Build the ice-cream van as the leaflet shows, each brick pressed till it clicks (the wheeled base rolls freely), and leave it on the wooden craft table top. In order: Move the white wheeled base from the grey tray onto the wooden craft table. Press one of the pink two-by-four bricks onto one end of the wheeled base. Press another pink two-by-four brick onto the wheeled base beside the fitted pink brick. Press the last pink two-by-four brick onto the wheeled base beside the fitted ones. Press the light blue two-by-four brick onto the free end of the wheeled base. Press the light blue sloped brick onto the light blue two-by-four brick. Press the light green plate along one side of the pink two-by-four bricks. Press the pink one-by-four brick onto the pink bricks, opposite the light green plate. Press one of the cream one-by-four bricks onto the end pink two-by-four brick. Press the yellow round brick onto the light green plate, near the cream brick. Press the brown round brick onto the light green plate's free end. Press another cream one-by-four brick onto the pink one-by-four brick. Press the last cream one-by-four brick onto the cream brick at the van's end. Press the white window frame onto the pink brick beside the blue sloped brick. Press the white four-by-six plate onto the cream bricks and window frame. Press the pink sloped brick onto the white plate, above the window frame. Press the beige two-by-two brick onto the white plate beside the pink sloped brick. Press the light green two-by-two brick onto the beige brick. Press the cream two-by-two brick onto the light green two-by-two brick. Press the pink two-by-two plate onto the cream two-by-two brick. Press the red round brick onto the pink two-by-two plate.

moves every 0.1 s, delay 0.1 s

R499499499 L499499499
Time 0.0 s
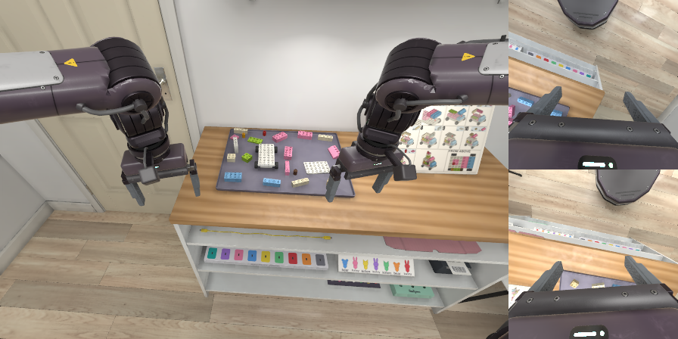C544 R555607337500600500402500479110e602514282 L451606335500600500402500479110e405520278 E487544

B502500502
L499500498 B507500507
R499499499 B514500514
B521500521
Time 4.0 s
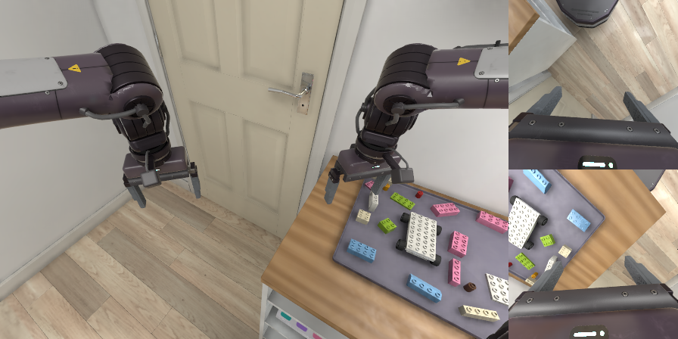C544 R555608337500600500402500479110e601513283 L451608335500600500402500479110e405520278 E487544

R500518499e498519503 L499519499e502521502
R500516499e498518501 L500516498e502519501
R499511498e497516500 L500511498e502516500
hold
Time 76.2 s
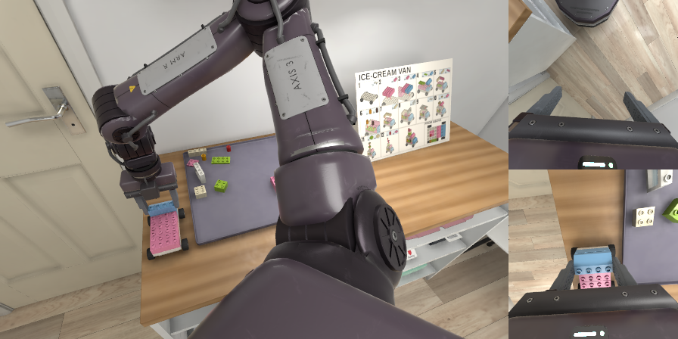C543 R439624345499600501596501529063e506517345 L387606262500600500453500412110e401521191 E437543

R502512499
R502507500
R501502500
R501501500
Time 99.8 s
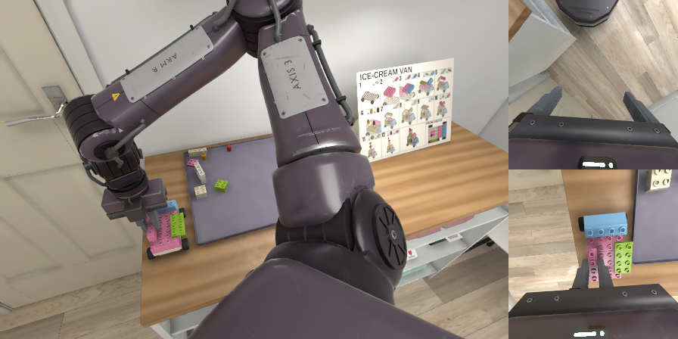C543 R438622328500600500596500528014e504517344 L387606262500600500453500412110e401521190 E437543

R501502499
R501503499
R501504499
R502506498
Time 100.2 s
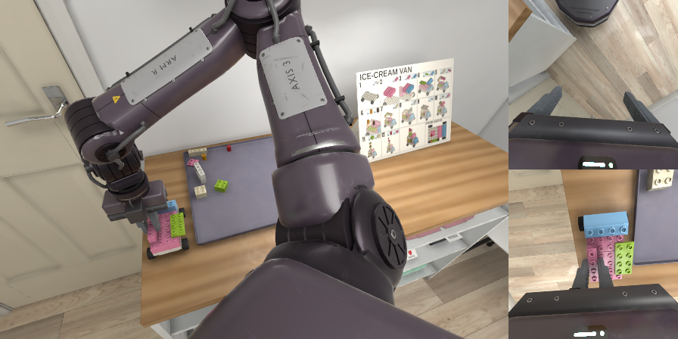C543 R438623328500600500596500528014e503517344 L387606262500600500453500412110e401521190 E437543

R502508499
R502509499
R502508499
hold
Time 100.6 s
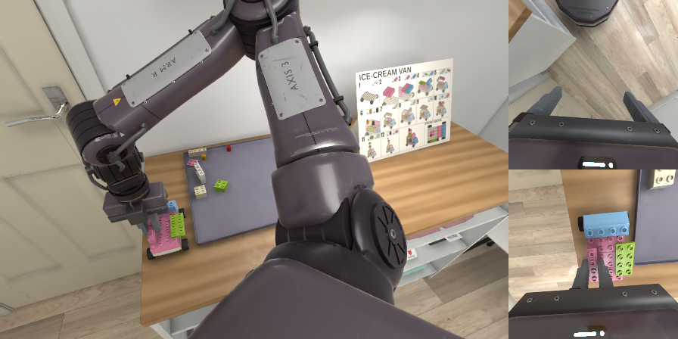C543 R438623328500600500596500528014e502518344 L387606262500600500453500412110e401521191 E437543

R501505501
R501501501
hold
hold
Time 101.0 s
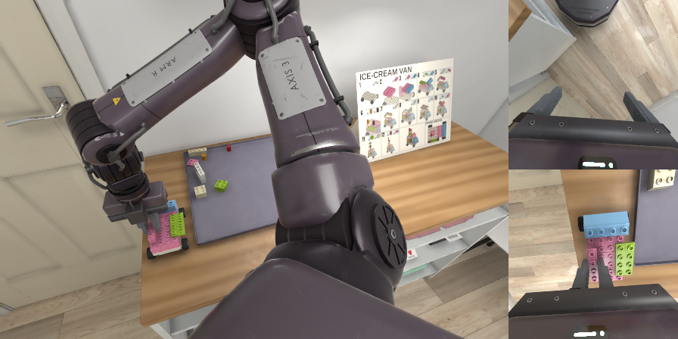C543 R438623328500600500596500528014e503517344 L387606262500600500453500412110e401521191 E437543

hold
hold
R501500499
hold
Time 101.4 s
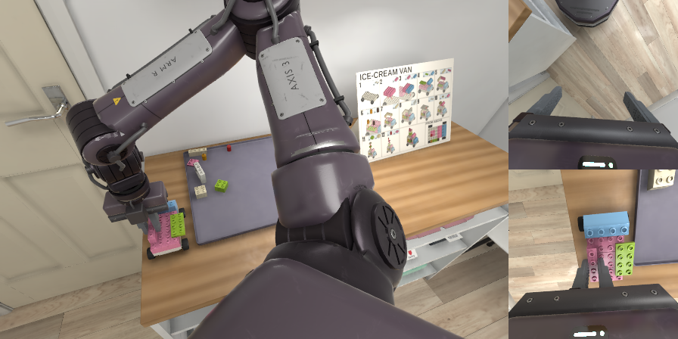C543 R438623328500600500596500528014e503517344 L387606262500600500453500412110e401521191 E437543

hold
hold
R501500499500500500510
hold
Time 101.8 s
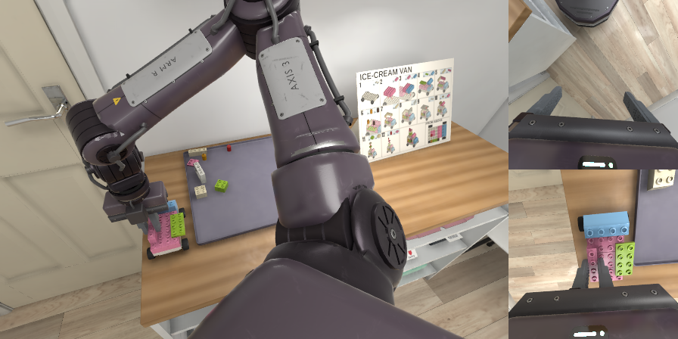C543 R438623328500600500596500528014e503517344 L387606262500600500453500412110e401521190 E437543

hold
hold
hold
hold
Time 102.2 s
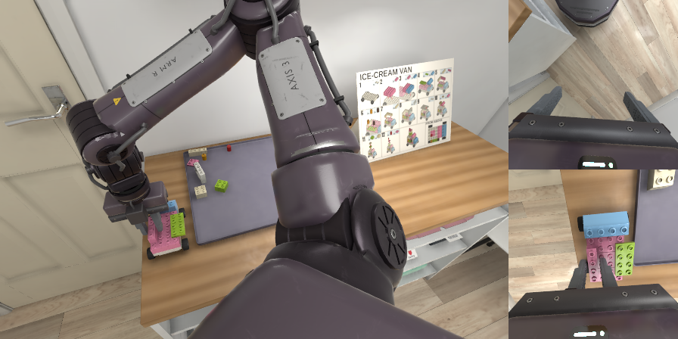C543 R438623328500600500596500528024e503517344 L387606262500600500453500412110e401521190 E437543

hold
R501494500
R501485501500501500504
R501480508500506501500
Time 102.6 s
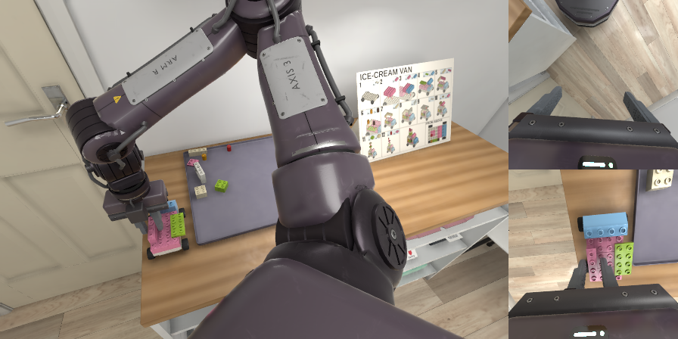C543 R439622328500600500596500528028e504517344 L387606262500600500453500412110e402521190 E437543

R502482518500512501500
R504487526500516501500
R503491530500517502500
R503493531500517502500
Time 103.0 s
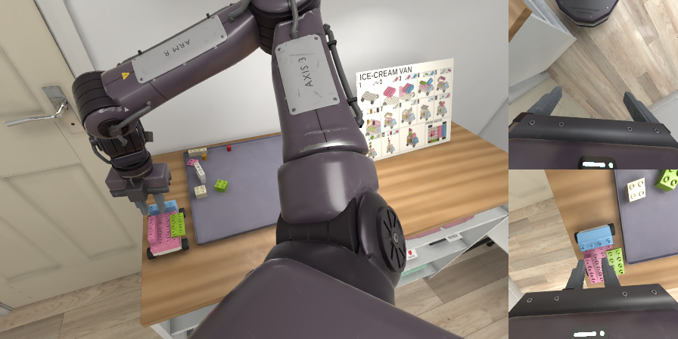C543 R439615338498600500600502509028e509516344 L387606262500600500453500412110e401521190 E437543

R504495530500516502500e509508506
R504497530500516502500e507509506
R504498531501517502500e505507504
R504498531501517501500e503506503
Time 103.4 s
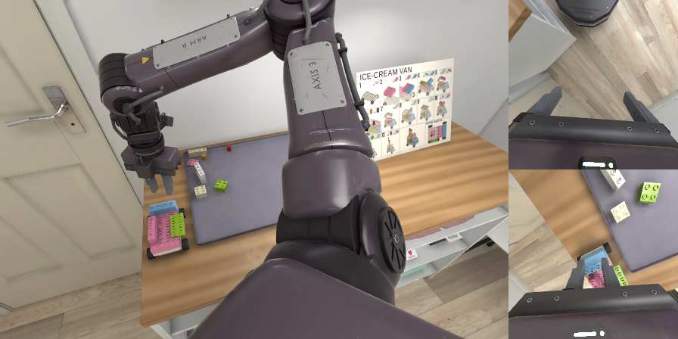C543 R441614352495600500599505484028e515519347 L387606262500600500453500412110e401521190 E437543

R504498530501516501500
R503499530501516502500
R503500530501516502500
R504500530501516502500
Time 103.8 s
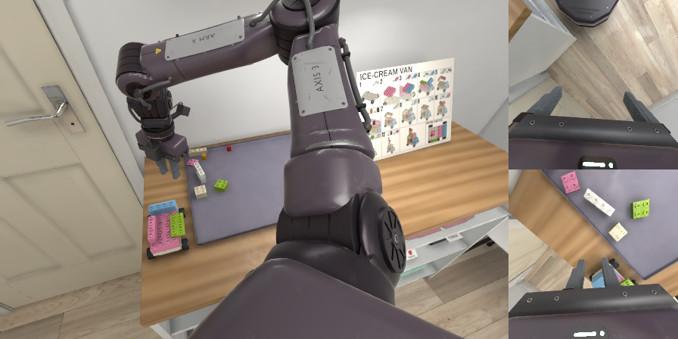C543 R443613368493600503590508456028e518522348 L387606262500600500453500412110e401521190 E437543

R504501531502516502500
R504502531502517501500
R504502530501517501500
R504502530502516501500
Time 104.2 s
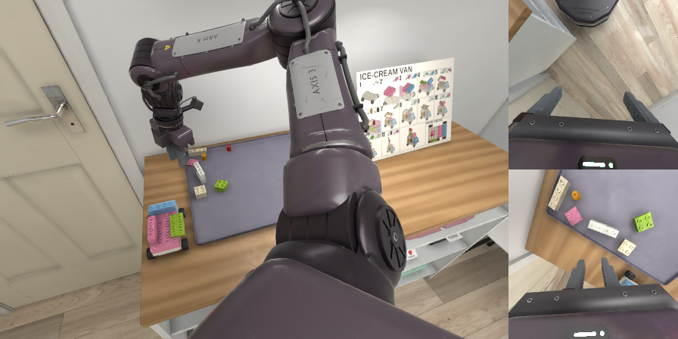C543 R444614380492599506577510437028e518524349 L387606262500600500453500412110e401521190 E437543

R505503530502516501500
R504503530502516502500
R504504530502516502500
R504506530502517501500
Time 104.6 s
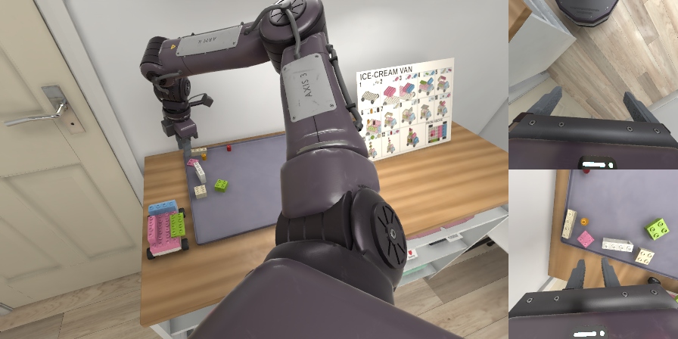C543 R446616396492599511556514419028e514527350 L387606262500600500453500412110e401521190 E437543

R504507530502517501500
R504509529502516501500
R504511527502516501500
R504513522502515500500
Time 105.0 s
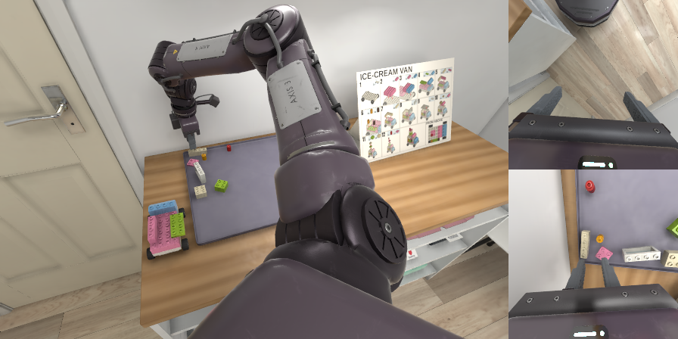C543 R448620408494599514536516408028e509530351 L387606262500600500453500412110e401521190 E437543

R503515515502512500500
R502511507502508501500
R501504501
hold
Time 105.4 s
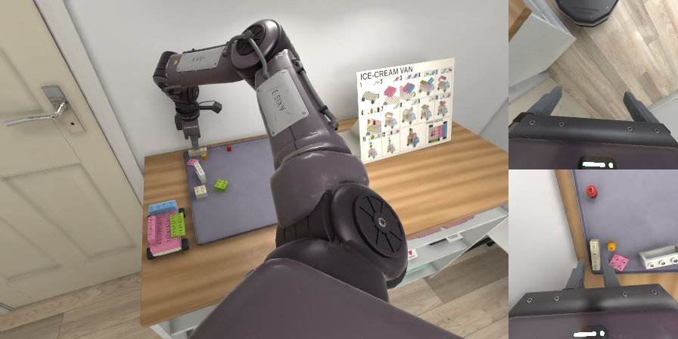C543 R449626414496598517521518404028e504535351 L387606262500600500453500412110e402521190 E437543

R501498498500500500500
hold
hold
R500502499
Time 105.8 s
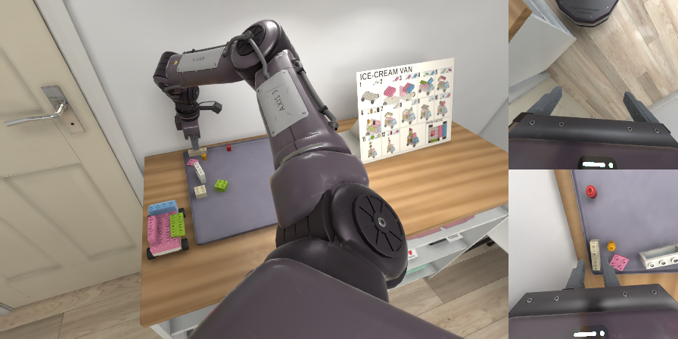C543 R449626414496598517521518404028e504535352 L387606262500600500453500412110e401521190 E437543

R500506499
R500511499
R501514500
R501512499
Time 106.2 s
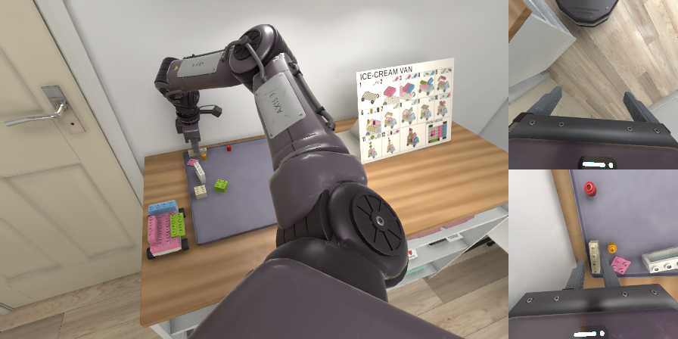C543 R448631415496598517521518404028e503537352 L387606262500600500453500412110e401521190 E437543

R500506498
R501503498
R501501498
hold
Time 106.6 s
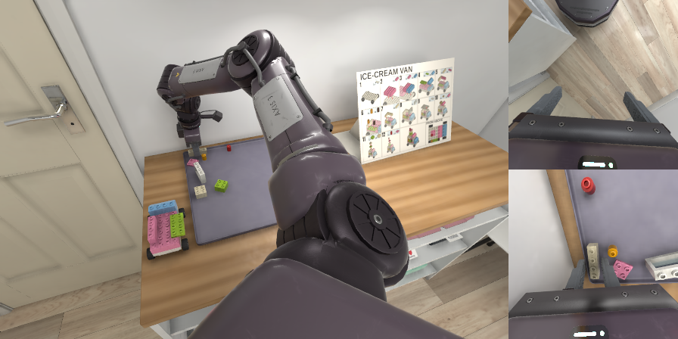C543 R448634415496598517521518404028e503538352 L387606262500600500453500412110e401521190 E437543

hold
R501499499500500500472
hold
hold
hold
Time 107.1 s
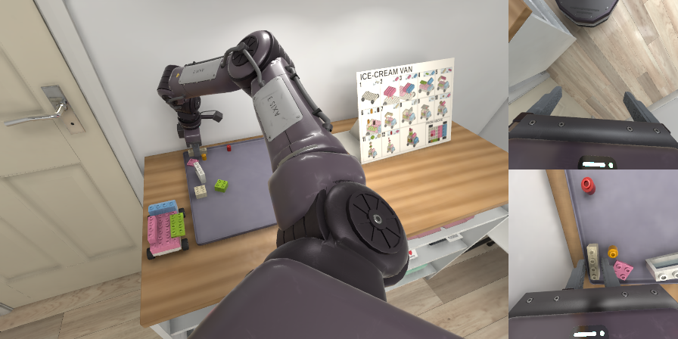C543 R448634415496598517521518404028e503539352 L387606262500600500453500412110e401521190 E437543

hold
hold
hold
hold
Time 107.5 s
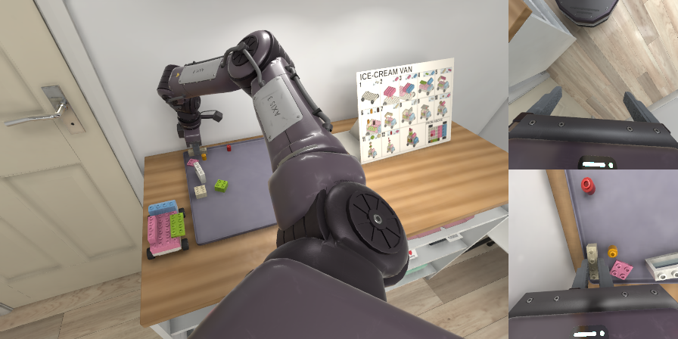C543 R448634415496598517521518404015e502539352 L387606262500600500453500412110e401521190 E437543

R500497498
R500489496
R501479490499500500500e500487497
R502473476498499499500
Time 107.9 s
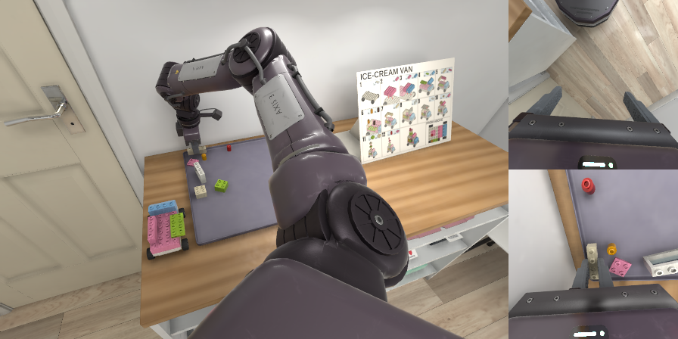C543 R448631414496598517521518404015e503537352 L387606262500600500453500412110e402521190 E437543

R501471463498499499500
R501475454497499499500
R500480450497499499500
R500484448497499499500
